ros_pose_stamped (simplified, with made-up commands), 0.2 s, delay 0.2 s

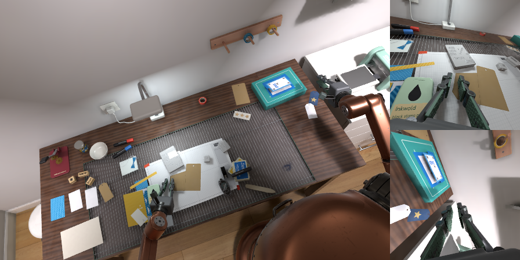R 448 -691 979, 74 -48 -47, 39 -26 88, 16. L 653 160 824, 58 -58 -57, -71 -71 0, 20. Camera 214 154 2048, 41 -21 -89, -68 -72 -14
right_pose: {position: {x: 0.4477, y: -0.6909, z: 0.9787}, orientation: {x: 0.753, y: 0.410, z: 0.247, w: 0.452}}
right_gripper: {position: 0.0160}
left_pose: {position: {x: 0.6533, y: 0.1603, z: 0.8244}, orientation: {x: 0.819, y: -0.340, z: 0.427, w: 0.177}}
left_gripper: {position: 0.0200}

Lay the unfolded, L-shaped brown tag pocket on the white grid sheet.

left_pose: {position: {x: 0.6484, y: 0.1654, z: 0.8755}, orientation: {x: 0.819, y: -0.339, z: 0.427, w: 0.178}}
